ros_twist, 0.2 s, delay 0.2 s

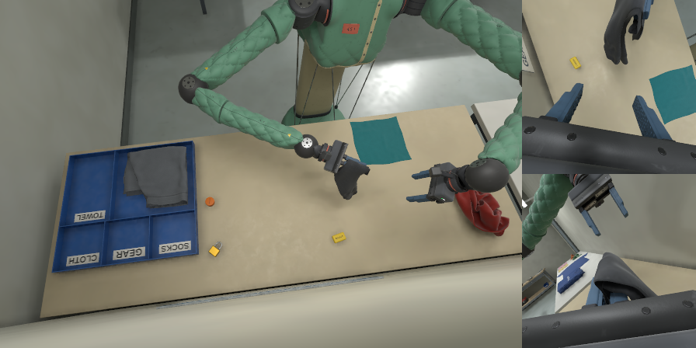R 746 -140 341, 51 86 -1, 81 -48 -34, 5. L 858 -11 384, -21 -38 -90, -86 52 -2, 75. Base. Camera 1086 -523 1237, -37 3 -93, 13 99 -2

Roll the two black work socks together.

right_twist: {linear: {x: 0.000, y: 0.000, z: 0.000}, angular: {x: 0.00, y: 0.00, z: 0.00}}
right_gripper: {position: 0.000}
left_twist: {linear: {x: -0.063, y: 0.027, z: -0.079}, angular: {x: -0.29, y: 0.12, z: 0.53}}
left_gripper: {position: 0.075}
cmd_vel: {linear: {x: 0.000, y: 0.000}, angular: {z: 0.00}}
